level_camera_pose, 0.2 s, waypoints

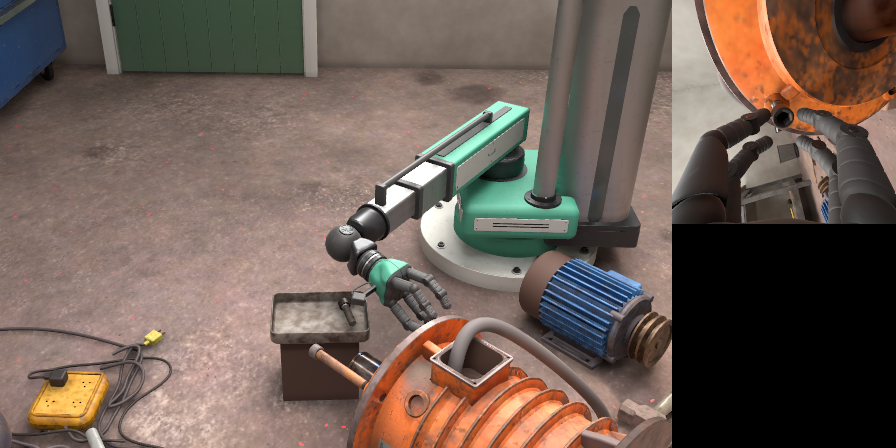R 174 890 1164, 67 19 -71, -5 98 21, 28, tips 19 -22 147, 18 22 147, -18 22 147, -18 -22 147. Camera 1184, 0 51 86, 100 1 0
R543723541567519429495598521028t500500500i500500500m500500500r500500500

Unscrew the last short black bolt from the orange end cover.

R543721540568517429528584547028m500499499r500501499
